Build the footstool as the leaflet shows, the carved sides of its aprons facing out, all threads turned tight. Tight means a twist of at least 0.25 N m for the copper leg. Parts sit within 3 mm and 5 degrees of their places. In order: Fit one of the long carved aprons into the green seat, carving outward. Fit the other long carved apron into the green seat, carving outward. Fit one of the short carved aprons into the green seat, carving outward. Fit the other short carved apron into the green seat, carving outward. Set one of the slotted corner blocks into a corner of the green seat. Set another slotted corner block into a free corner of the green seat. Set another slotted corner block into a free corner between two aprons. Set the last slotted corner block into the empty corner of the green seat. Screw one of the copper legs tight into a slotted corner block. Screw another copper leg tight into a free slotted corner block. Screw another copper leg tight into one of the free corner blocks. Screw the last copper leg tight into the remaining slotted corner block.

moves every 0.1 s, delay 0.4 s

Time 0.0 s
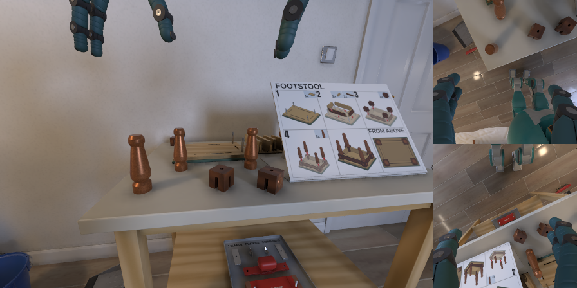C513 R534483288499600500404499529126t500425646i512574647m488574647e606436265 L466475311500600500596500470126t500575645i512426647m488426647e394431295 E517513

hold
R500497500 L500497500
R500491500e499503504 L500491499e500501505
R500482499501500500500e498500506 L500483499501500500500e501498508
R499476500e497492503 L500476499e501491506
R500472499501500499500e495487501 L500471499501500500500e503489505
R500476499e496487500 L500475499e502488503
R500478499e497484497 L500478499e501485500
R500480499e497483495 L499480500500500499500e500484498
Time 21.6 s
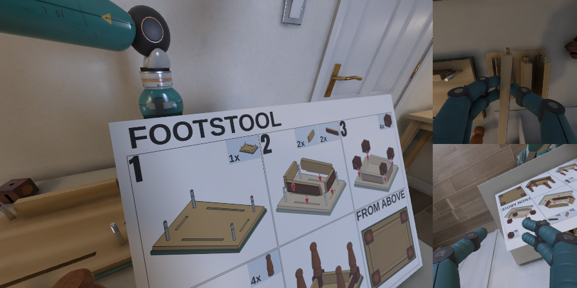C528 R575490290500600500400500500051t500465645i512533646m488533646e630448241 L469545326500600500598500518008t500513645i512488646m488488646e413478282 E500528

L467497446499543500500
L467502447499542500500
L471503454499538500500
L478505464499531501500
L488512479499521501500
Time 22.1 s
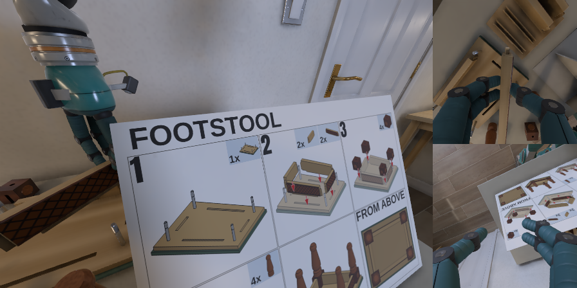C528 R575490290500600501400500500051t500465645i512533646m488533646e630448241 L453537299500600501583500445008t500513645i512488646m488488646e388469268 E500528

L495520492499513500500
L499530499499506500500
L500537500500502500500e503518505
L500533500
L500523500
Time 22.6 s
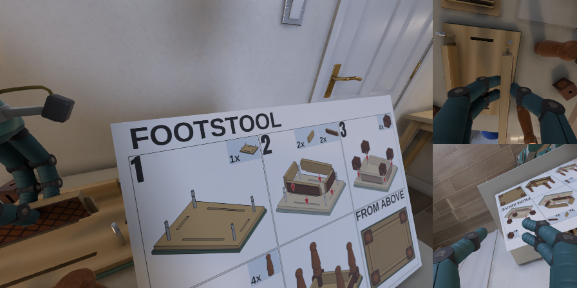C528 R575490290500600501400500500051t500465645i512533646m488533646e630448241 L441541280500600500541500409008t500513645i512488646m488488646e374466253 E500528

L500511500
hold
hold
L500500500
L500501500
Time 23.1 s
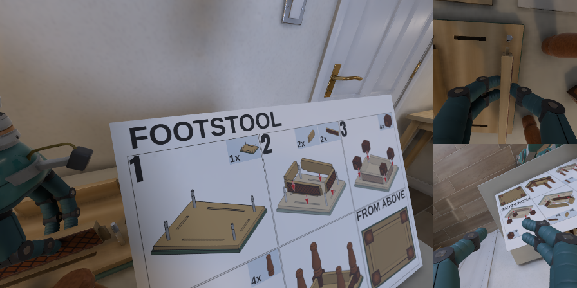C528 R575490290500600501400500500051t500465645i512533646m488533646e630448241 L441556280500600499538500407008t500513645i512488646m488488646e375474254 E500528

L500506498501500502500
L500510497501500504500
L500511498501500503500
L500509500
L500507500
L500507500
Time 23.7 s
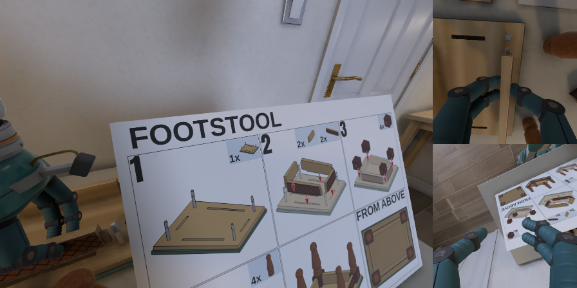C528 R575490290500600501400500500051t500465645i512533646m488533646e630448241 L441558280498600500538501407008t500513645i512488646m488488646e376476254 E500528

hold
hold
hold
hold
Lt500491496i500507497m500507497
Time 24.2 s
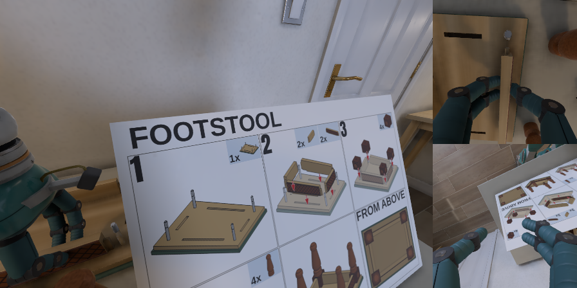C528 R575490290500600501400500500051t500465645i512533646m488533646e630448241 L441562280497600501538503407008t500513645i512488646m488488646e377479255 E500528

L500501500t500499500i500501500m500501500
L500500500t500502500i500499500m500499500
Lt500503500i500498500m500497500
Lt500503500i500496500m500496500
Lt500503500
Li500497500m500497500
Lt500502500i500498500m500498500
L500498500i500498500
L500491500m500499500
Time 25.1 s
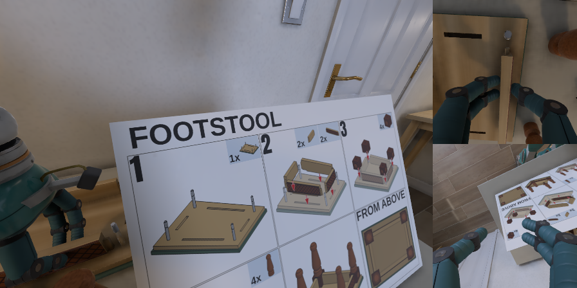C528 R575490290500600500400500500051t500465645i512533646m488533646e630448241 L441562280496600501538502407015t500517645i512485646m488485647e377479255 E500528

L502483502
L510477512
L520476523500499500500
L531481534500494500500
L536486541500487500500
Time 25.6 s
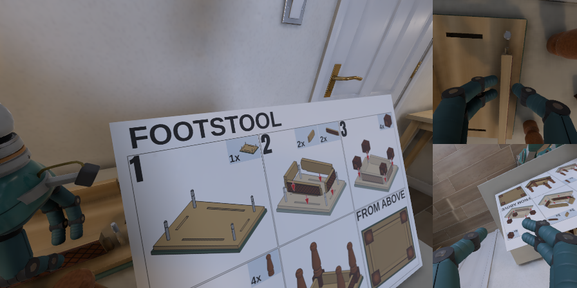C528 R575490290500600501400500500051t500465645i512533646m488533646e630448241 L441559280496600501538502407021t500519645i512481647m488481647e377478255 E500528

L533491538500473499500e533503529
L527495530501461499500
L520498522501454499500
L516500518501452498500
L514501517501451498500
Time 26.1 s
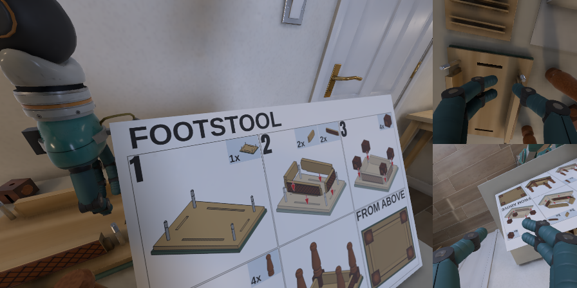C528 R575490290500600500400500500051t500465645i512533646m488533646e630448241 L455549295497600501551502414021t500520645i512481647m488481647e387477267 E500528

L516501519501452499500
L523503526501455499500
L530506534501460499500
L534509539500473499500
L535510539500486500500
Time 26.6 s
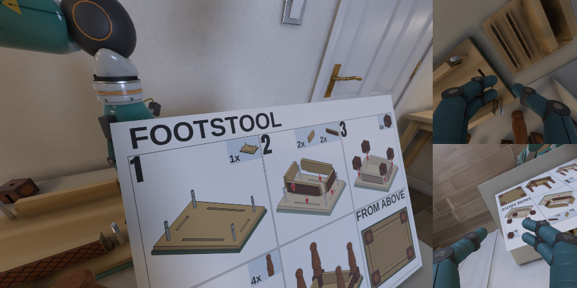C528 R575490290500600501400500500051t500465645i512533646m488533646e630448241 L465549307499600500598501483021t500520645i512481647m488481647e398480275 E500528

L527508530501494500500
L517506519
L507502510
L502501503
hold
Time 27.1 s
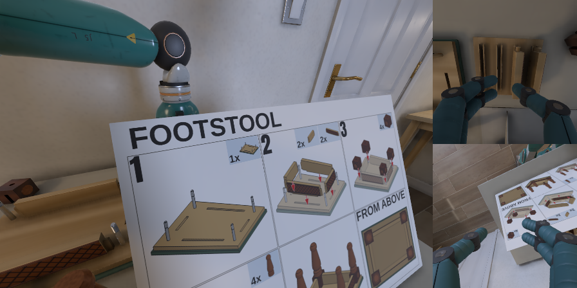C528 R575490290500600501400500500051t500465645i512533646m488533646e630448241 L482553325500600499594501534021t500520645i512481647m488481647e419485283 E500528

hold
L500506501
L500512502
L500517502
L500518501500501500500
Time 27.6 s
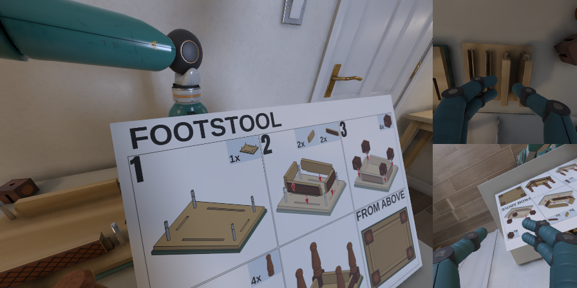C528 R575490290500600501400500500051t500465645i512533646m488533646e630448241 L484554329500600500594500535021t500520645i512481647m488481647e426486285 E500528

L501516500
L500513500
L500508500
hold
hold
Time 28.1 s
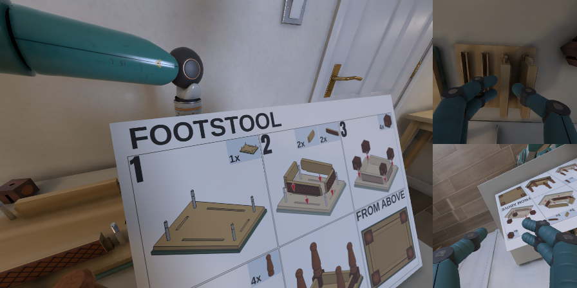C528 R575490290500600500400500500051t500465645i512533646m488533646e630448241 L484561330500600500594500534021t500520645i512481647m488481647e427489284 E500528

hold
Lt500496500i500505500m500505500
hold
Lt500496500i500505500m500505500
Lt500496500i500505500m500505500
Lt500496500i500505500m500505500
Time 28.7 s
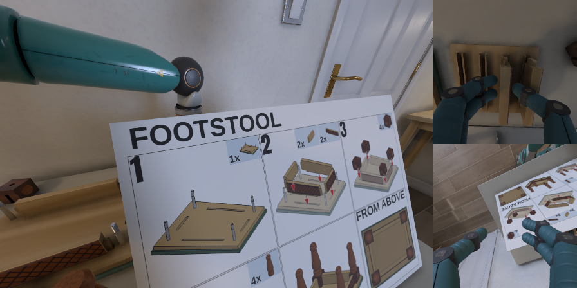C528 R575490290500600501400500500051t500465645i512533646m488533646e630448241 L484564330500600500594500534021t500519645i512481647m488481647e428491284 E500528

Lt500498499i500502499m500502499
Lt500493497i500505497m500506497
Lt500487494i500509495m500510495
Lt500486493i500511495m500511495
Lt500486494i500510496
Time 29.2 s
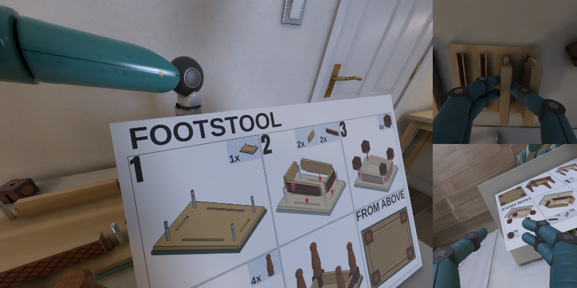C528 R575490290500600501400500500051t500465645i512533646m488533646e630448241 L484564330500600500594500534011t500515646i512487647m488487647e428491284 E500528

hold
hold
L500491500
L499481500
L498467499500497500500
L493461496500493500500
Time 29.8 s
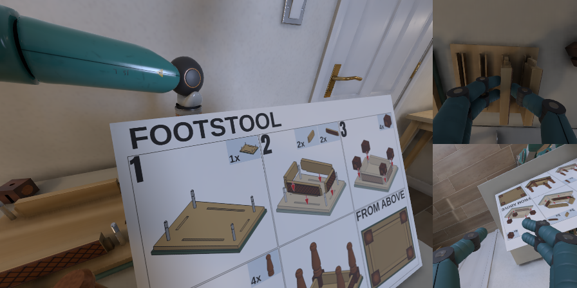C528 R575490290500600501400500500051t500465645i512533646m488533646e630448241 L484564330500600500594500534009t500514645i512488646m488488646e428491284 E500528

L483467490500481499500
L470480482499467500500
L461489477499458500500
L457492474499453500500
L455493473499451500500
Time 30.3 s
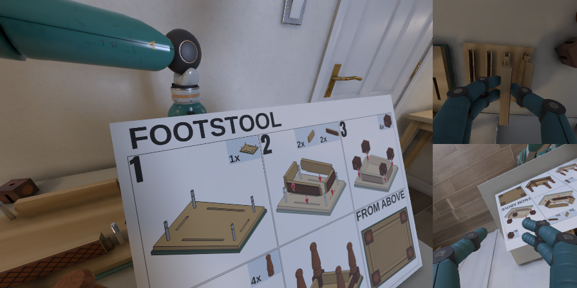C528 R575490290500600501400500500051t500465645i512533646m488533646e630448241 L483551329500600501592500538009t500514645i512488646m488488646e424485285 E500528

L455494473500451500500
L455495474500451500500
L456496474499451500500
L456497473499450499500e462489467
L455499473499450500500
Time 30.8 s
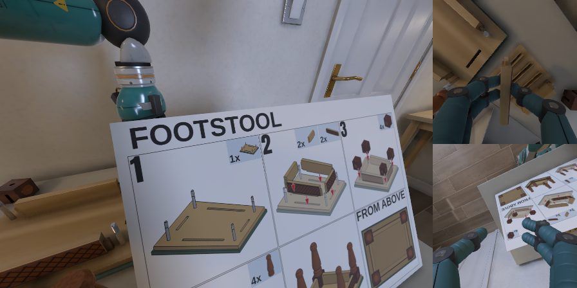C528 R575490290500600500400500500051t500465645i512533646m488533646e630448241 L463544317500600500541500591009t500514645i512488646m488488646e401482276 E500528

L455499473499450500500
L455499473499451500500
L455498473500451500500
L455499473500451500500
L456499473500451500500
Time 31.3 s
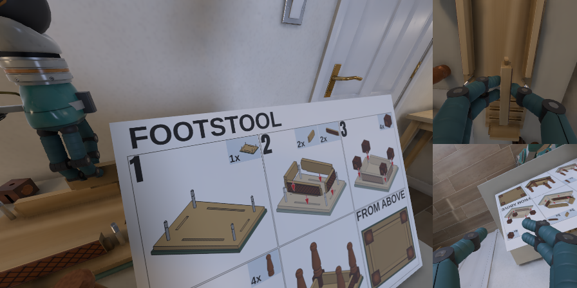C528 R575490290500600500400500500051t500465645i512533646m488533646e630448241 L439542302500600501453499588009t500514645i512488646m488488646e379477259 E500528

L456499474499452500500
L460503476499457500500
L467509480500464500500
L480522487500477500500
L490533494500490500500
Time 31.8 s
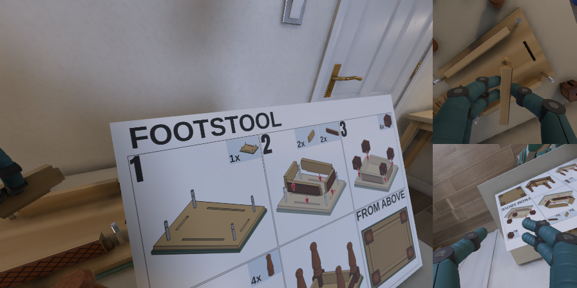C528 R575490290500600501400500500051t500465645i512533646m488533646e631448241 L415542288500600501401499517009t500514645i512488646m488488646e365467235 E500528

L497533499499497500500e499513507
L499524500
L501512501
hold
hold
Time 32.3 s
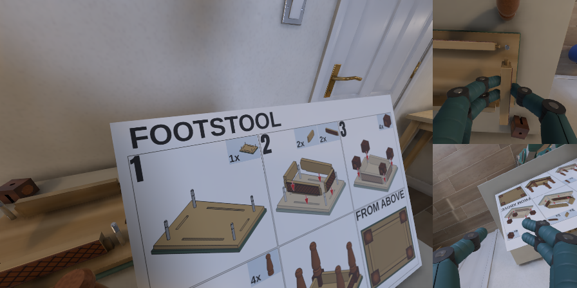C528 R575490290500600501400500500051t500465645i512533646m488533646e630448241 L401550279500600500407500463009t500514645i512488646m488488646e362461223 E500528

L500500500501500500500
hold
hold
L499504499
L499509498500501499500
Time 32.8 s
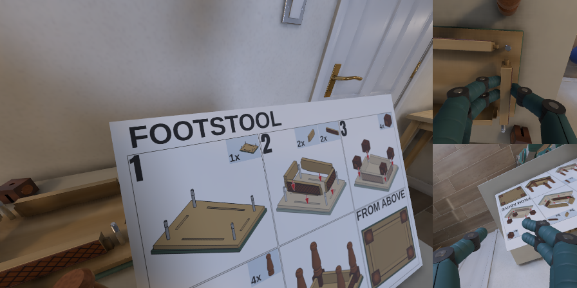C528 R575490290500600501400500500051t500465645i512533646m488533646e630448241 L401556279500600499407499463009t500514645i512488646m488488646e362464225 E500528

L499511499
L500509500500500499500
L500508500
L500507500
hold
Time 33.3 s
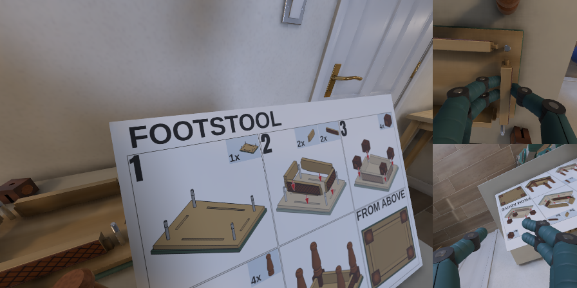C528 R575490290500600501400500500051t500465645i512533646m488533646e630448241 L401558278500600500407500463009t500514645i512488646m488488646e362465225 E500528

hold
hold
Lt500490496i500507498m500508497
L500500500t500497499i500503499m500503499
L500499500t500501500i500499500m500499500
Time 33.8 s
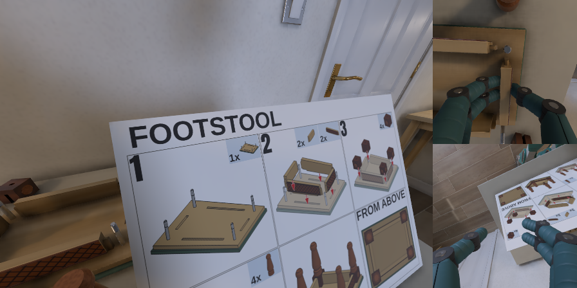C528 R575490290500600501400500500051t500465645i512533646m488533646e630448241 L401562278501600500407501463009t500514645i512488646m488488646e362467226 E500528

Lt500502500i500498500m500498500
Lt500503500i500497500m500497500
Lt500503500i500497500m500497500
Lm500497500
Li500498500m500497500
L500498500t500501500i500498500
L500492500t500501500
L502483501500503500500m500499500
L512473507500513500500i500499500
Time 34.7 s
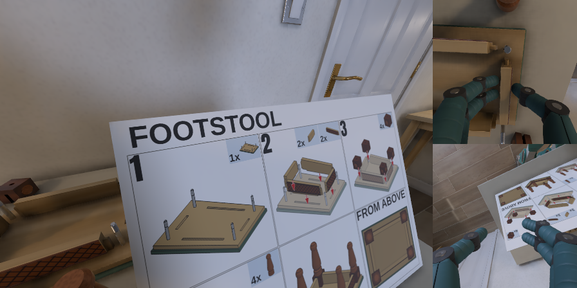C528 R575490290500600501400500500051t500465645i512533646m488533646e630448241 L401562278501600500407501463018t500518645i512483646m488483646e362467226 E500528

L524467514500525500500t500501500
L536470521500536500500
L544476526500544501500
L548484528500547501500e517520545
L549490528500547500500e523519548
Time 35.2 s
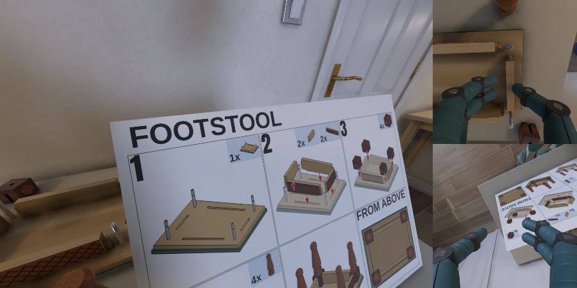C528 R575490290500600501400500500051t500465645i512533646m488533646e631448241 L404553280501600500403501475021t500519645i512481646m488481646e362464226 E500528

L551495529500548500500e528519549
L551499529500548500500
L551499530501548500500
L551500529501548500500
L551500529501547500500
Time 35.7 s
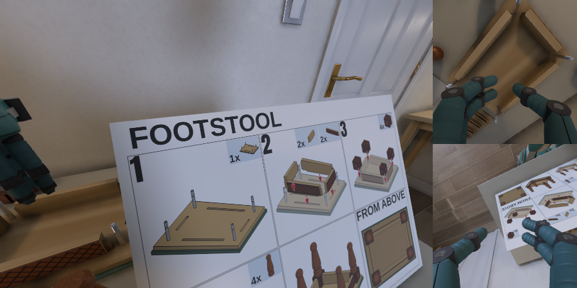C528 R575490290500600501400500500051t500465645i512533646m488533646e630448241 L428543294501600500416501555022t500520645i512481646m488481646e370472245 E500528

L552500529501548500500
L551502529501548500500
L550504529501548500500
L549508528501548500500
L547512527501547500500
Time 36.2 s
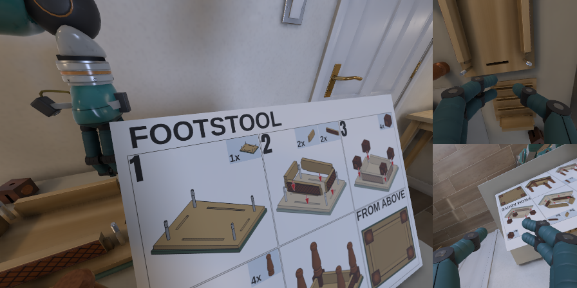C528 R575490290500600501400500500051t500465645i512533646m488533646e630448241 L456543311500600500490500599022t500520645i512481646m488481646e390480269 E500528

L545517526501546500500
L541519524501543500500
L531516518501533500500
L519512511501521500500
L508506505501510499500
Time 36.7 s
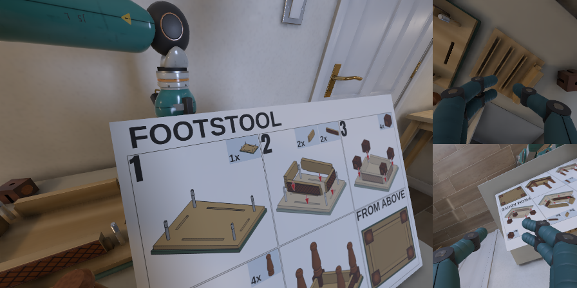C528 R575490290500600501400500500051t500465645i512533646m488533646e630448241 L482547326500600500571500571022t500520645i512481646m488481646e418483283 E500528

hold
L499500501500500500500
hold
L500500500
L500501500
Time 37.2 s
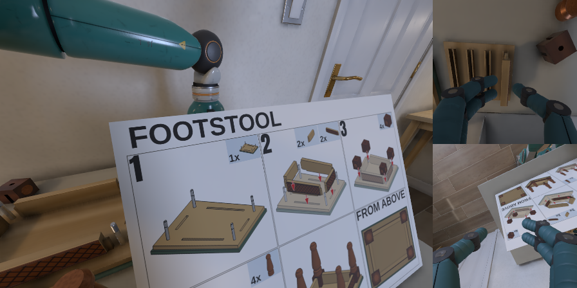C528 R575490290500600501400500500051t500465645i512533646m488533646e630448241 L494553333500600500594500534022t500520645i512481646m488481646e437485286 E500528

L500506500
L501512501
L501517501
L501518501
L500517500
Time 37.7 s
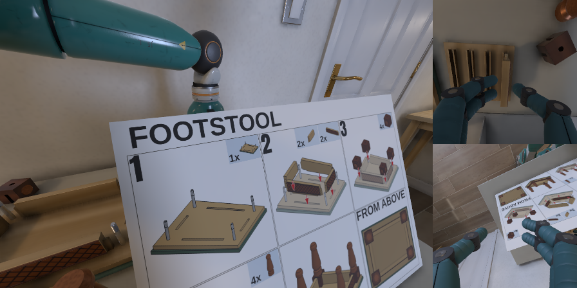C528 R575490290500600501400500500051t500465645i512533646m488533646e630448241 L494554333500600500594500534022t500520645i512481646m488481646e437485286 E500528

L500513500
L500507500
hold
hold
hold
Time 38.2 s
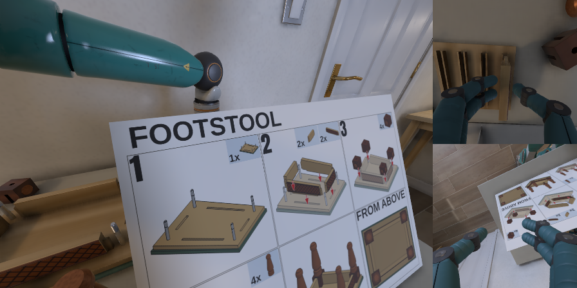C528 R575490290500600500400500500051t500465645i512533646m488533646e630448241 L494562333500600500594500534022t500520645i512481646m488481646e439489285 E500528

Lt500496500i500504500m500505500
hold
Lt500496500i500504500m500505500
Lt500496500i500505500m500505500
Lt500496500m500505500
Lt500501500i500505500m500500499
Lt500497499i500502499m500503499
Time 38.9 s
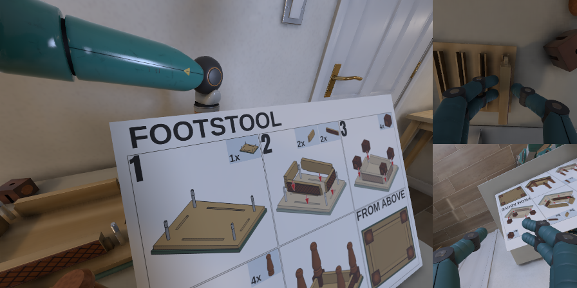C528 R575490290500600501400500500051t500465645i512533646m488533646e630448241 L494563333500600500594500534016t500517645i512484646m488484647e439490285 E500528

Lt500491496i500505497m500507497
Lt500485494i500509496m500511496
Lt500485494i500510496m500511496
hold
Lt500487494m500512495
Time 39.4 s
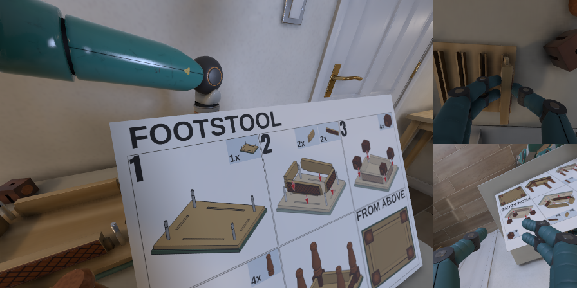C528 R575490290500600501400500500051t500465645i512533646m488533646e630448241 L494563333500600500594500534012t500516646i512488647m488487646e439490285 E500528

Li500511496
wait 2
L500493500
L500484500
L499471500
L497464498
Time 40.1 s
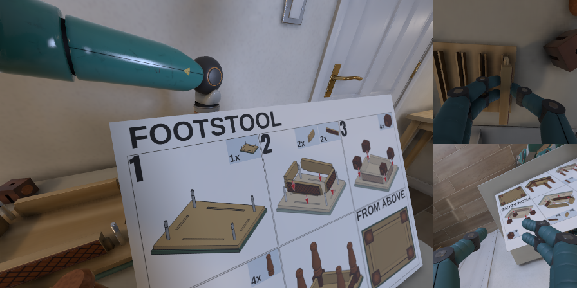C528 R575490290500600501400500500051t500465645i512533646m488533646e630448241 L494563333500600500594500534009t500514645i512488646m488488646e439490285 E500528

L486467492
L474477485
L461486478499499499500
L453490473
L450492470499499500500
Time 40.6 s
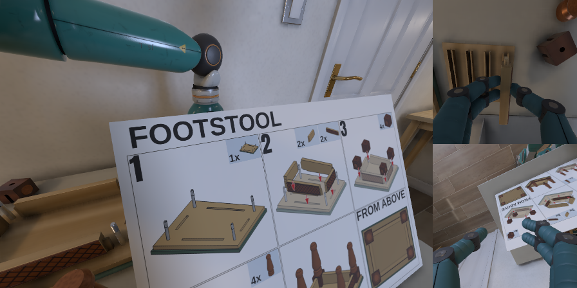C528 R575490290500600501400500500051t500465645i512533646m488533646e630448241 L494552333500600501594500534009t500514645i512488646m488488646e436485286 E500528

L450493470
L451493470500498500500
L453494472
L461501477
L472511483
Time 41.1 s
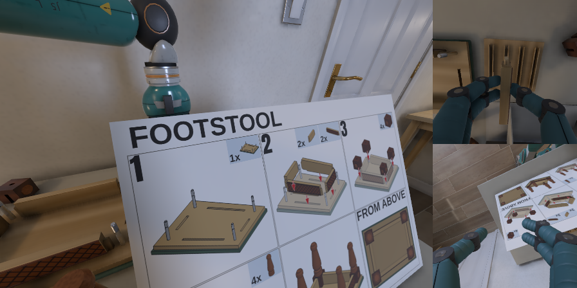C528 R575490290500600500400500500051t500465645i512533646m488533646e631448241 L473544321500600500593500536009t500514645i512488646m488488646e410480281 E500528

L485523491
L494531497
L499529500
L500521500
L500510500
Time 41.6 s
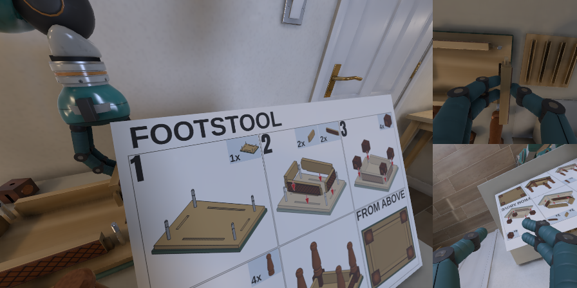C528 R575490290500600501400500500051t500465645i512533646m488533646e631448241 L451544307501600501593499537009t500514645i512488646m488488646e388477268 E500528

hold
hold
hold
L501505501500499501500
L501510501
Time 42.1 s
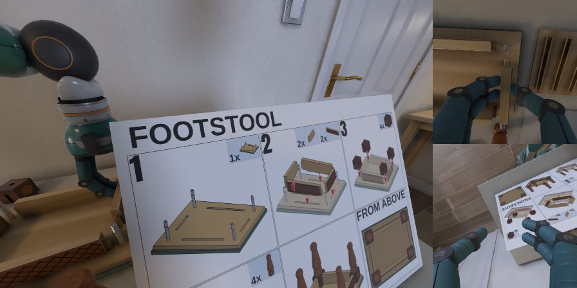C528 R575490290500600501400500500051t500465645i512533646m488533646e630448241 L449556306500600500593500537009t500514645i512488646m488488646e388483267 E500528

L500512500500500501500
L499509500
L500507500
L500506500
L500504500
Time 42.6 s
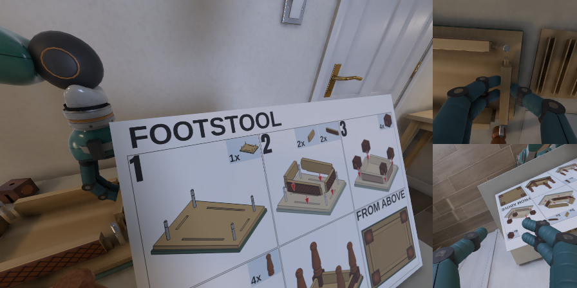C528 R575490290500600500400500500051t500465645i512533646m488533646e630448241 L450559307499600500592500538009t500514645i512488646m488488646e389484267 E500528

hold
hold
Lt500493497i500506498m500506498
Lt500501500i500501500m500501500
L500500500t500501500i500498500m500498500
Lt500502500i500497500m500497500
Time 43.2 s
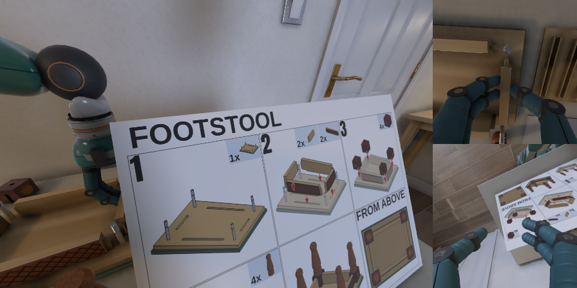C528 R575490290500600501400500500051t500465645i512533646m488533646e630448241 L449562307499600500593501538009t500514645i512487646m488487646e389486267 E500528

Lt500503500i500496500m500496500
Lt500503500
L500499500i500497500m500497500
Lt500502500
hold
Li500499500m500499500
L500496500
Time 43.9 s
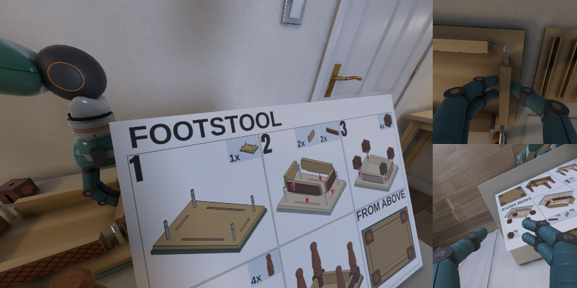C528 R575490290500600500400500500051t500465645i512533646m488533646e630448241 L449562307499600500593501538018t500518645i512483647m488483647e389486267 E500528

L500488500
L500482500
L500480500
L500485500
L500493500
hold
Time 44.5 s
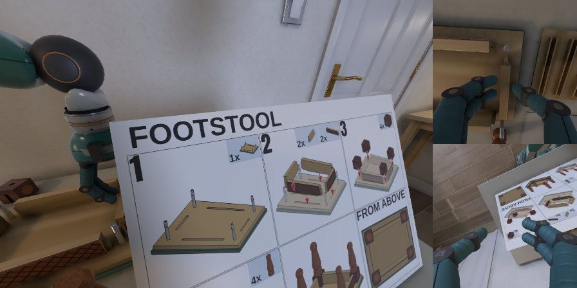C528 R575490290500600501400500500051t500465645i512533646m488533646e630448241 L450558307499600501593501538021t500520645i512481647m488481647e389485267 E500528

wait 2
Lt500503502i500497501m500497501
Lt500516505i500484504m500484504
Lt500535505i500466504m500466504
Lt500543501i500454500m500454500
Lt500537496i500465497m500464497
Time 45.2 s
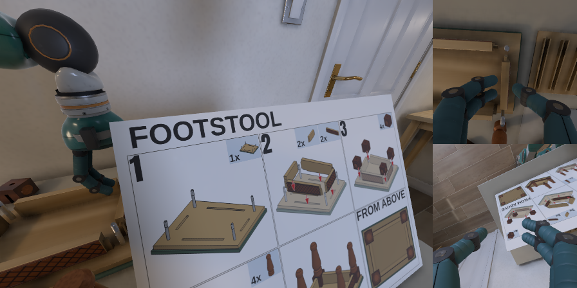C528 R575490290500600500400500500051t500465645i512533646m488533646e630448241 L449553307499600500593501538021t500520645i512481647m488481647e388482267 E500528

Li500477495m500476495
Lt500511496
Lt500505498i500494498m500495498
Lt500503499
hold
